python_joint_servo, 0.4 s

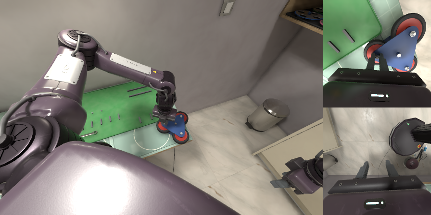R joints 120 69 -126 126 -77 3 89, 371 -290 973, 0 1 -100, -82 57 0, 50. L joints 91 44 -118 107 -64 -7 -15, 422 196 855, 0 0 -100, 24 -97 0, 12. Torso joints 771. Base. Head 30 54. Camera 118 36 1472, 51 29 -81, 50 -87 0
right.servo_j([2.086, 1.211, -2.208, 2.203, -1.340, 0.054, 1.551])
right.gripper.move(0.050)
left.servo_j([1.594, 0.771, -2.058, 1.866, -1.112, -0.119, -0.266])
left.gripper.move(0.012)
torso.move(0.771)
base.move(0.000, 0.000, 0.000)
head.move(0.525, 0.943)

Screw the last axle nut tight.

right.servo_j([2.087, 1.209, -2.211, 2.202, -1.338, 0.054, 1.551])
left.servo_j([1.684, 0.727, -2.188, 1.876, -1.027, -0.076, -1.139])
left.gripper.move(0.000)
head.move(0.523, 0.942)
